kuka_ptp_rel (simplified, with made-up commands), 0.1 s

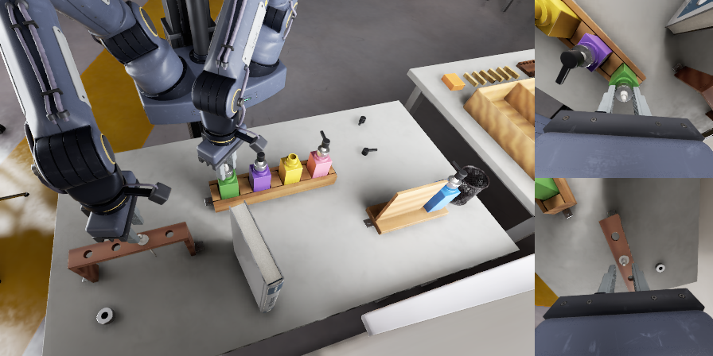R joints 7 34 -3 84 -21 60 -67, 522 -321 167, 0 0 -100, 92 -39 0, 28. L joints -45 56 -9 84 -11 54 77, 434 -101 131, 0 0 -100, 51 -86 0, 30. Torso joints 541. Base. Camera 826 -215 693, -48 28 -83, 44 90 5

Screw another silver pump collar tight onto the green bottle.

L: PTP_REL {A1 2.14, A2 0.12, A3 3.12, A4 -0.44, A5 -2.71, A6 1.06, A7 -11.05}
L: GRIP(20.4)
